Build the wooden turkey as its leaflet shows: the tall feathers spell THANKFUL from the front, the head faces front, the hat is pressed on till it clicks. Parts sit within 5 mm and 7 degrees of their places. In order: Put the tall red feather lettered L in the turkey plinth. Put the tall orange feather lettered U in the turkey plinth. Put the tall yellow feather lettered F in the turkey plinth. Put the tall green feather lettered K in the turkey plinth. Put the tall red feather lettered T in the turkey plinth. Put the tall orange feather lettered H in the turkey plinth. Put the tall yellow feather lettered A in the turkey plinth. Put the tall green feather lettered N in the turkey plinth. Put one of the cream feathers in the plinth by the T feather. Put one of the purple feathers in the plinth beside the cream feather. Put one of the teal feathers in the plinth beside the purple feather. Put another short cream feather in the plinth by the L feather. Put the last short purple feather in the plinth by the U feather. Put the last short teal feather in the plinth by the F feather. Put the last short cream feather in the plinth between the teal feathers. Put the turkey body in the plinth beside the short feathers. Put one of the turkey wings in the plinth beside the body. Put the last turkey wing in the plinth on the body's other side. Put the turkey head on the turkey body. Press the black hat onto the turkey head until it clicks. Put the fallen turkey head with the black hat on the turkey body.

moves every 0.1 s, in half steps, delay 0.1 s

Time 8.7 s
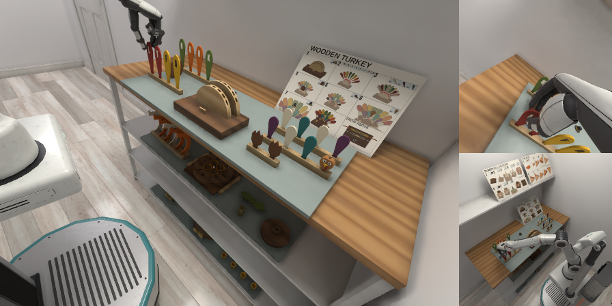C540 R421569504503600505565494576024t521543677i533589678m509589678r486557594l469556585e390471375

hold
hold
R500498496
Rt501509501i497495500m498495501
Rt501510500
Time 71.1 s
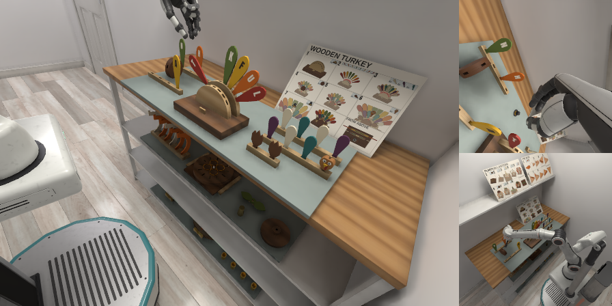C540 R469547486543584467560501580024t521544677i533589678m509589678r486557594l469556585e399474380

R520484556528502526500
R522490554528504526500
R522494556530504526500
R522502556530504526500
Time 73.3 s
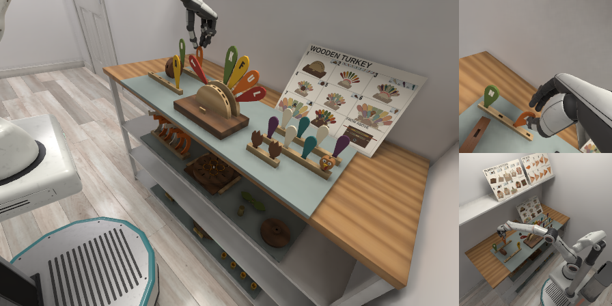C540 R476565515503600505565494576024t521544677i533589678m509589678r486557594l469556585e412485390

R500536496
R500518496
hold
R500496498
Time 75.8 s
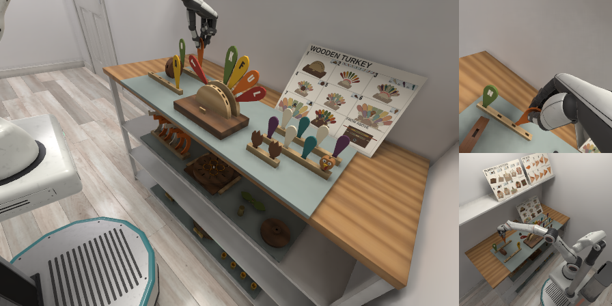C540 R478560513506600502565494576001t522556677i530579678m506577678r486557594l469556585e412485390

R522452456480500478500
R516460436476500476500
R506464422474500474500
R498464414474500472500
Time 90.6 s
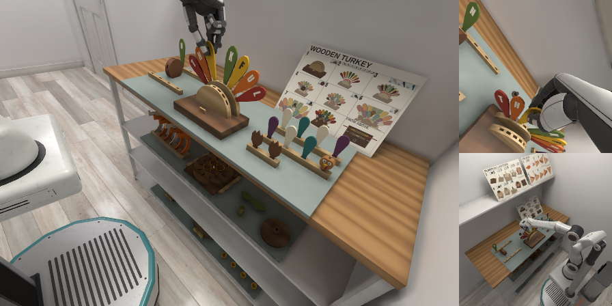C540 R491550448530593478565497576007t522552677i530580678m506580678r486557594l469556585e397463351

R494480502i502508500m502508500
R488462506i503504500m502505500
R484448512i502501500m502502500
R480446518
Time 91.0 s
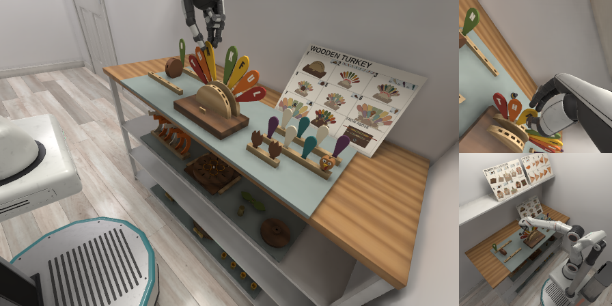C540 R490545449530593478565497576023t522544677i533589678m508589678r486557594l469556585e396462350

R474454538502500502500
R468468560504500506500
R464488578506500508500
R462502586508500508500
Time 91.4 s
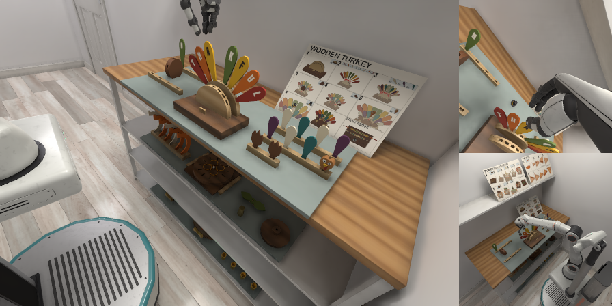C540 R483537460528594480565497576024t522544677i533589678m509589678r486557594l469556585e397463353

R462508588510500508500
R464512586510498508500
R464512586510498508500
R462514588510500510500
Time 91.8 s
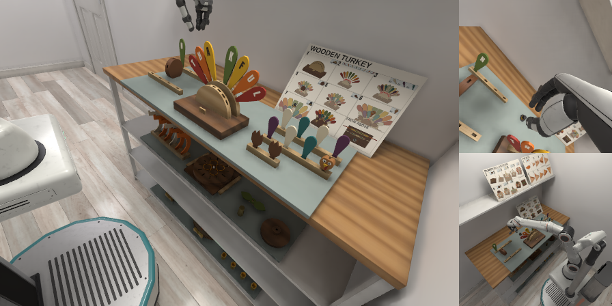C540 R475539480522596485565497576024t522544677i533589678m509589678r486557594l469556585e400467365

R462514588512500510500
R464514588512498508500
R464512588512498508500
R464512588512500508500
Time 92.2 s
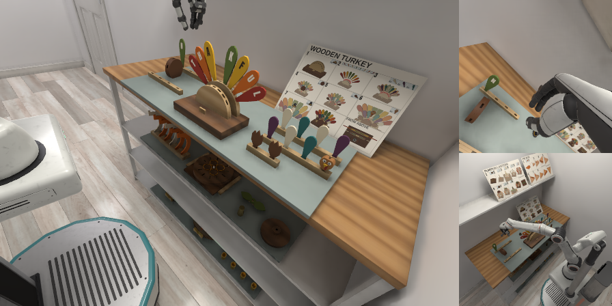C540 R467543500515599492565497576024t522544677i533589678m509589678r486557594l469556585e402474378

R464512586512500508500
R464514586512498508500
R466518588512498508500
R468520584512500508500
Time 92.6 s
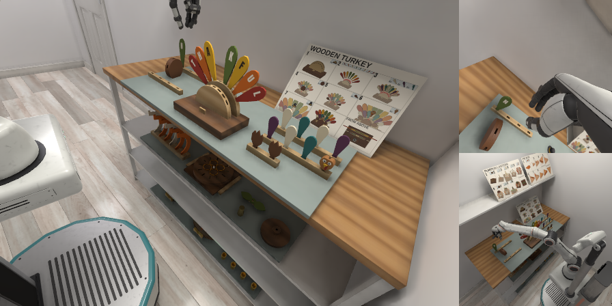C540 R458546520509600498565496576024t522544677i533589678m509589678r486557594l469556585e404484392

R470526574510500508500
R476530558510500506500
R488534536
R496530516
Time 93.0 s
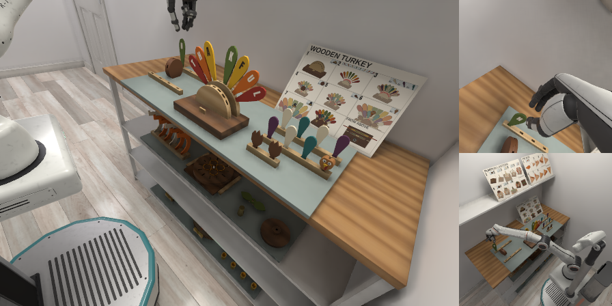C540 R452553536504600503565495576024t522544677i533589678m509589678r486557594l469556585e405497404

R500516502
hold
hold
hold
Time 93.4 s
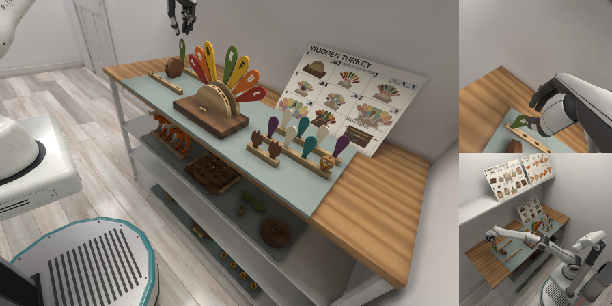C540 R452557537504600505565494576024t522544677i533589678m509589678r486557594l469556585e405499405

hold
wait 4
R498514496
R498534496
R498548496500500502500
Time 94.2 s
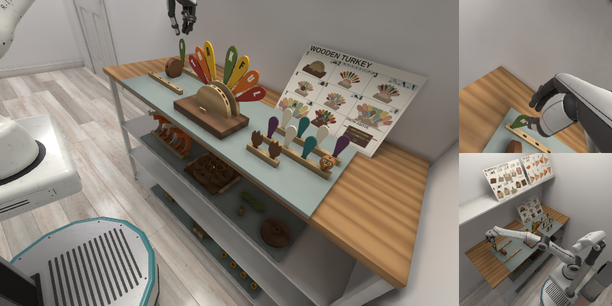C540 R452558537504600505565494576024t522544677i533589678m509589678r486557594l469556585e405499405

R500550496
R500544496
R500536498
R500518498
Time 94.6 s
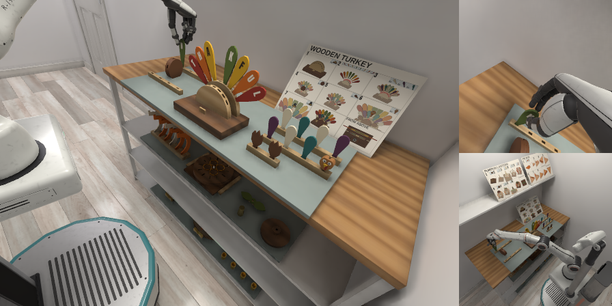C540 R452569537503600504565495576024t522544677i533589678m509589678r486557594l469556585e405499405

R500504496
hold
hold
hold
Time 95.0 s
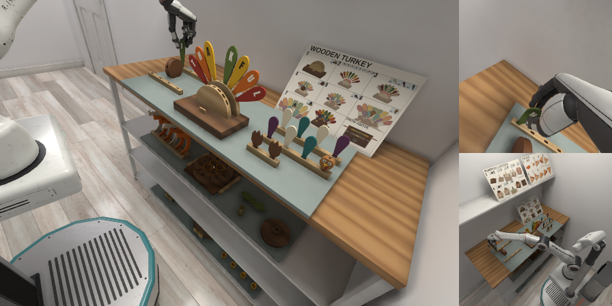C540 R452572537503600505565495576024t522544677i533589678m509589678r486557594l469556585e405499405

hold
Rt500510500i497495500m498495501
hold
Rt501512499m498495501
Rt501508499i499495500m498494500
Rt501505499i500495500m499493499
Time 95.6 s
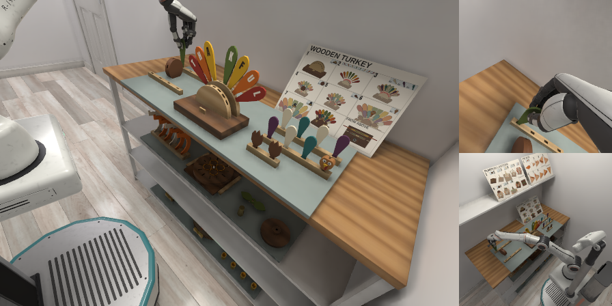C540 R452572537503600505565495576008t522555677i530584678m507584679r486557594l469556585e405499405

Ri500495499
Rt500504499i500493499m500494498
Rt500506498i500493498m500493497
Rt499509497i500493498m500492496
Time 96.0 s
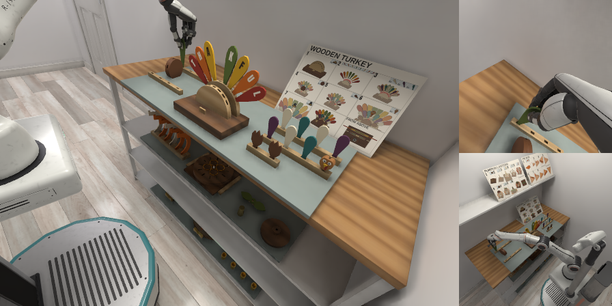C540 R452571537503600505565495576002t523556677i530580678m506578679r486557594l469556585e405499405

Rt499510496i499490496m500492495
Rt499512496i499490496m501493496
Rt499515495i498490496
hold
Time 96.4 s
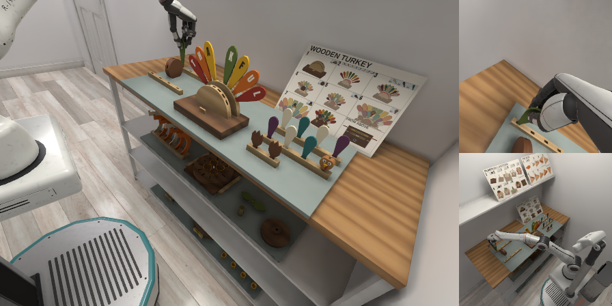C540 R452572537503600505565495576001t522555677i530578677m505576677r486557594l469556585e405499405

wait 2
R500496498
hold
R500496496
hold
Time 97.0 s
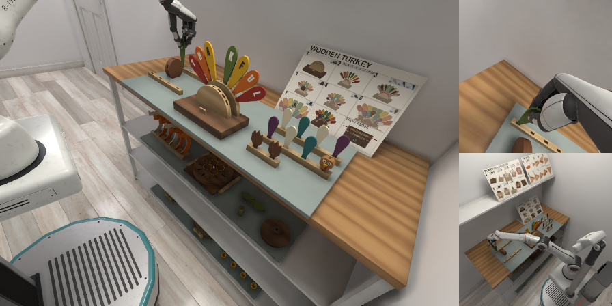C540 R452571537503600504565495576001t522555677i529578677m506576677r486557594l469556585e405500405

hold
R500480498
R500464496
R504452494
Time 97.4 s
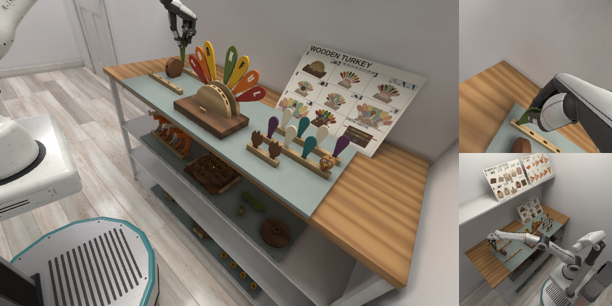C540 R452569537503600505565495576001t522555677i529578677m506576677r486557594l469556585e405499405

R512450492
R536448486500500498500
R560448476
R578454468498500498500
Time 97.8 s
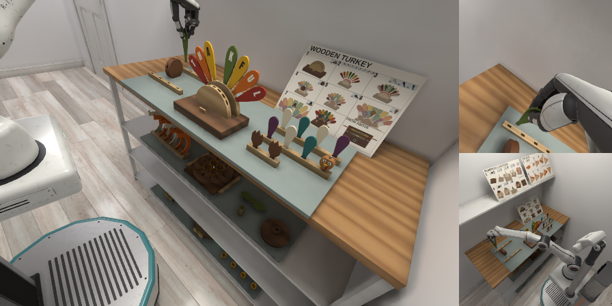C540 R457559535504600505565494576001t522555677i529578677m506576677r486557594l469556585e406498404

R586460460
R580466448498500498500
R574464436498500496500
R566462426496500496500
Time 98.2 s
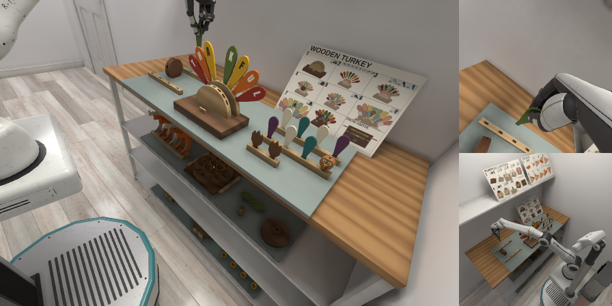C540 R475551526505600503565494576001t522555677i529578677m506576677r486557594l469556585e413496400

R558466420
R552466414498500498500
R548466412496500498500
R546466410496500498500
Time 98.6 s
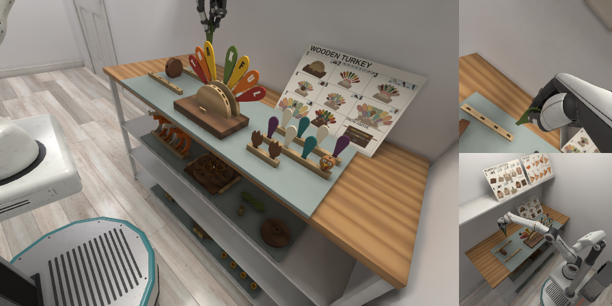C540 R487544508508600502564494576001t522555677i529578677m506576677r486557594l469556585e415486389

R542468408496502498500
R538468408496502498500
R534468406496500498500
R528470402496500498500
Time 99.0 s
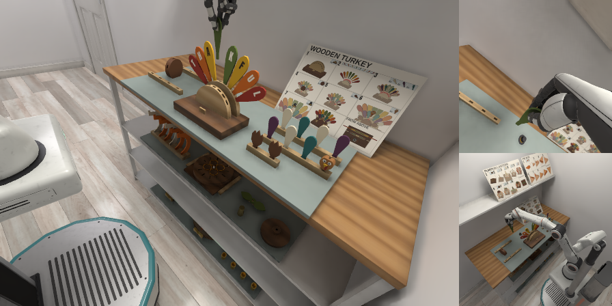C540 R497536486510600499564494576001t522555677i529578677m506576677r486557594l469556585e413474373

R522470402496500498500
R514472398496500498500
R508474396496500498500
R502476396
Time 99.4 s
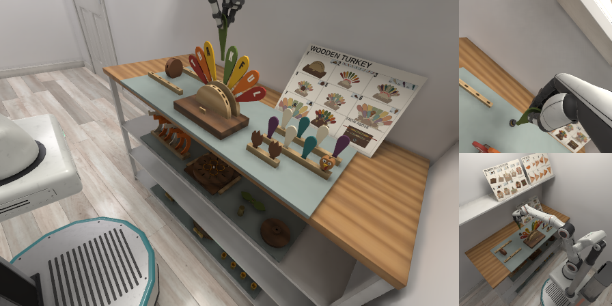C540 R501531465512599498564494576001t522555677i529578677m506576677r486557594l469556585e407467359

R498482400496502500500
R498492408
R500504422496500500500
R500518446
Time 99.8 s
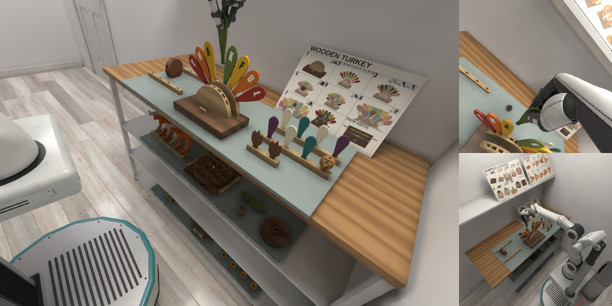C540 R501529445513599497564494576001t522555677i529578677m506576677r486557594l469556585e400462347

R500526472
R500518490
hold
R500498500498500500500
